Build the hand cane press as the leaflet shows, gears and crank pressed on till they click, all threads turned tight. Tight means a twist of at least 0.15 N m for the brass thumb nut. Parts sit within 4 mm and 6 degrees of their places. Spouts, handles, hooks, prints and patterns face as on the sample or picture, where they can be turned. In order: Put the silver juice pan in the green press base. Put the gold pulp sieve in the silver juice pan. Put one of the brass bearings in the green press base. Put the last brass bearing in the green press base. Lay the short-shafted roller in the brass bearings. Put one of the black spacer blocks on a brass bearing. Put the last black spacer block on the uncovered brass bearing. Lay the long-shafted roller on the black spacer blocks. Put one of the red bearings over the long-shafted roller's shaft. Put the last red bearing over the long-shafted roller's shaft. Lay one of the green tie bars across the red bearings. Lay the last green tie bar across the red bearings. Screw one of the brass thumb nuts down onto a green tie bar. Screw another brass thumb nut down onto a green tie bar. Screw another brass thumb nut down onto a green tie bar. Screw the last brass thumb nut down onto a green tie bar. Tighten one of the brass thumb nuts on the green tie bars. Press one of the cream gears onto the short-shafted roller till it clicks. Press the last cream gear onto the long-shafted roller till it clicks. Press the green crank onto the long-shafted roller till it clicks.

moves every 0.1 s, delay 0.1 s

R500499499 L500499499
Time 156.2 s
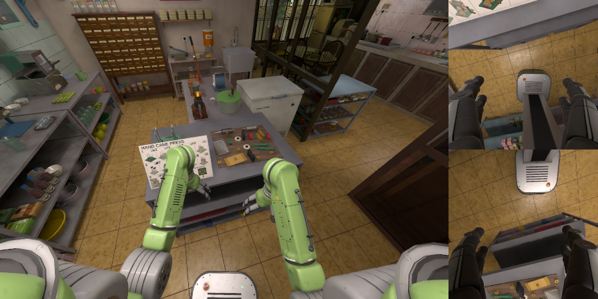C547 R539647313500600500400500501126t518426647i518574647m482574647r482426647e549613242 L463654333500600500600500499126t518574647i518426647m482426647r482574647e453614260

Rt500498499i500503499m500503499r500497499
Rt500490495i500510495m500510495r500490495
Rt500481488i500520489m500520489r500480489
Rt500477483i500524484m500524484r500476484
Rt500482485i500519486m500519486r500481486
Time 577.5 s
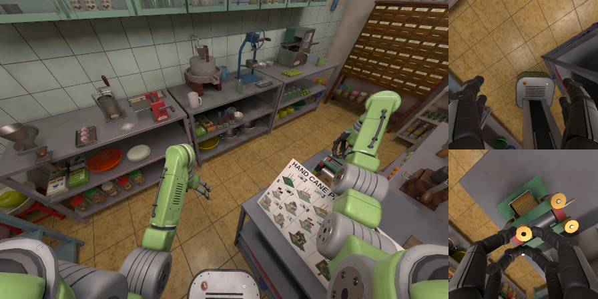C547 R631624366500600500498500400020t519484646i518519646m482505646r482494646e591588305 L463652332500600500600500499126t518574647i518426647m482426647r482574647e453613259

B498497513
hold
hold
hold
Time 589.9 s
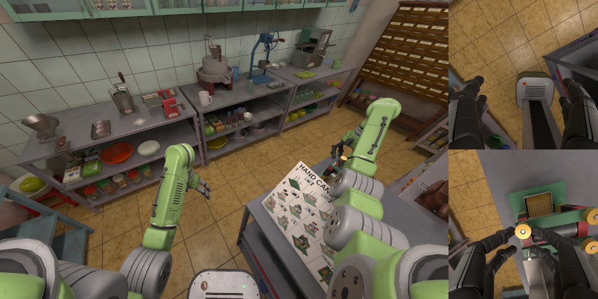C547 R635630365500600500529500404025t518480647i518521646m482520647r482480647e594595306 L463652332500600500600500499126t518574647i518426647m482426647r482574647e452613260

Rt500499500i500501500m500495500r500506500
Ri500501500m500495500r500506500
Rm500495500r500506500
Rm500495500r500506500
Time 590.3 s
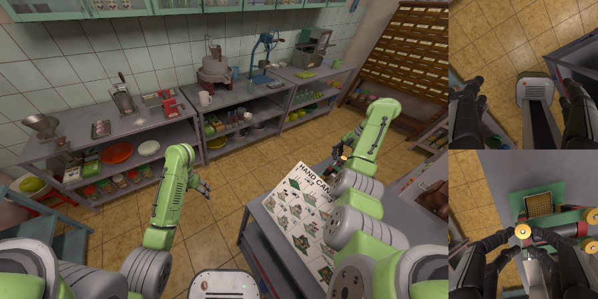C547 R635630365500600500529500404025t518480647i518521647m482513647r482488647e594595306 L463652332500600500600500499126t518574647i518426647m482426647r482574647e452613260

Rm500495500r500506500
Rm500495500r500505500
Rm500494500
Rt500514495i500481493m500483491r500518490
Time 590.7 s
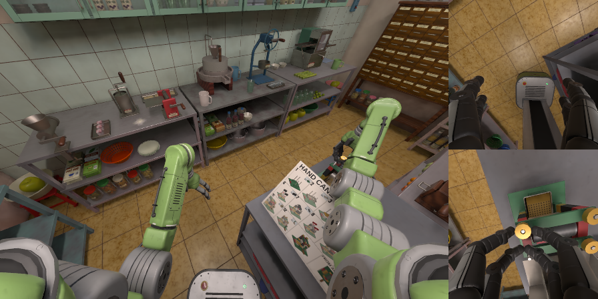C547 R635630365500600500529500404025t518480647i518521647m482508647r482494647e594595306 L463652332500600500600500499126t518574647i518426647m482426647r482574647e452613260

Rt500527487i500464481m500467477r500534476
Rt500535480i500454469m500458464r500544462
R498498498501501500500t500533481i500455470m500459466r500543464
R498497499501510500500r500542465
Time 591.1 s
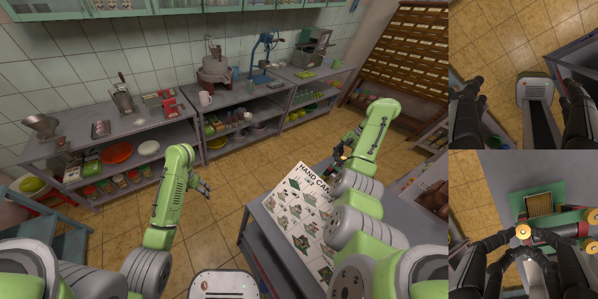C547 R635630365500600500529500404018t518483646i518518646m482505645r482496646e593595306 L463652332500600500600500499126t518574647i518426647m482426647r482574647e452613260

R498497501500521500500
R498497503500533500500i500456471
R499497505500543499500
R500498505500550499500
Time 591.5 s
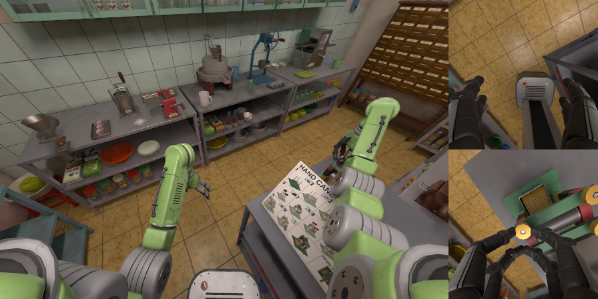C547 R635630366499600500492500400018t518483646i518517646m482505645r482496646e593594306 L463652332500600500600500499126t518574647i518426647m482426647r482574647e452613259

R502497505500554500500
R503497505500554500500
R504498504500554500500
R505498502500555499500
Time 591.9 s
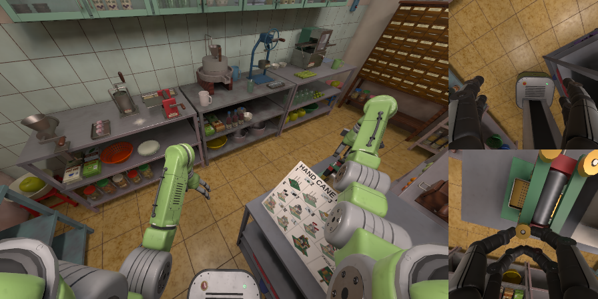C547 R636630369500600500424499435018t518483646i518517646m482505645r482496646e594588308 L463652332500600500600500499126t518574647i518426647m482426647r482574647e452613259

R506497500500555499500
R506497499501555500500
R506497497501555500500e504491500
R506497495500555500500e503491500
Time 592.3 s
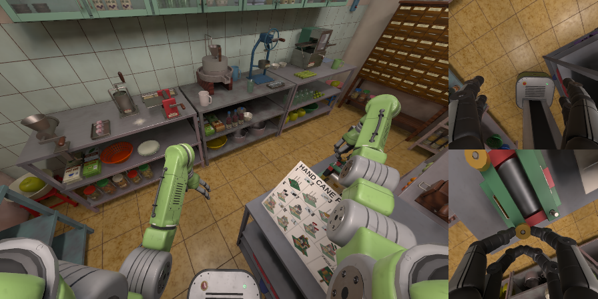C547 R639630370500600500400500501018t518483646i518517646m482505645r482496646e595583308 L463652332500600500600500499126t518574647i518426647m482426647r482574647e452613259

R506498494500555500500e504493500
R504498493500555500500
R503497491500554500500
R502498491500554500500
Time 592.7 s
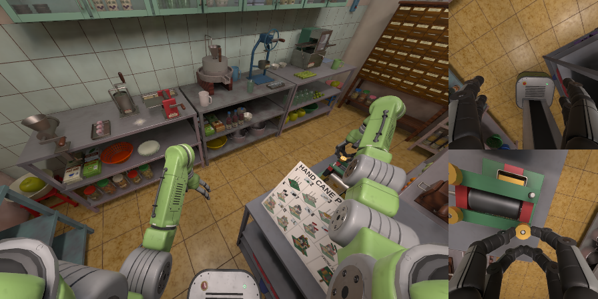C547 R643631369500600500440500580018t518483646i518517646m482505645r482496646e597581307 L463652332500600500600500499126t518574647i518426647m482426647r482574647e452613259

R500498490500555500500
R498497490500555500500
R497498490500554501500e498499494
R495498490500554501500
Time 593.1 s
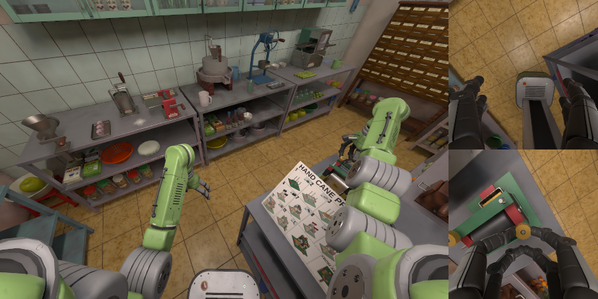C547 R644631365500600500517500598018t518483646i518517646m482505645r482496646e596580305 L463652332500600500600500499126t518574647i518426647m482426647r482574647e452613260

R494497491500555500500
R492498492500555500500
R491498493500554500500e495500496
R490498495500554500500e495504497
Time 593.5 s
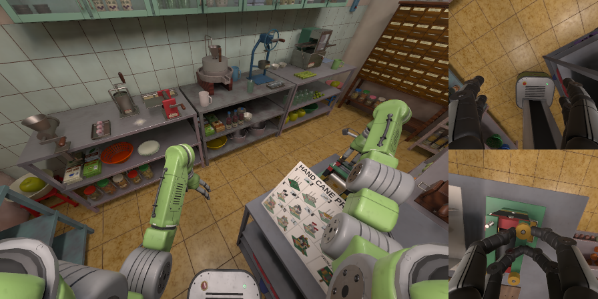C547 R642631362500600500584500555018t518484646i518518646m482505645r482496646e595579302 L463652332500600500600500499126t518574647i518426647m482426647r482574647e452614260

R490498497500555500500e495504498
R490498498500555500500e496504500
R490497500500554500500e496502501
R491498501501552500500e497501501
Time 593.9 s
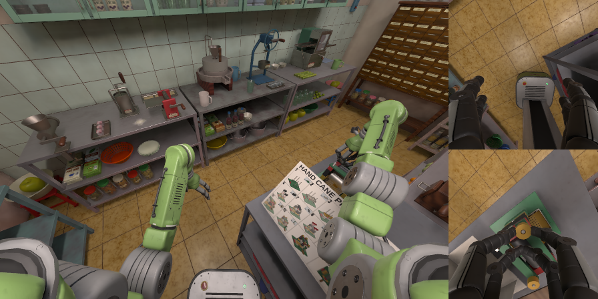C547 R638631362500600500597500477018t518483646i518518646m482505645r482496646e592581301 L463652332500600500600500499126t518574647i518426647m482426647r482574647e452613260

R492498502501547500500e497497502
R494497502500538500500e499496503
R496497501500528500500e500500503
R497497500501515500500
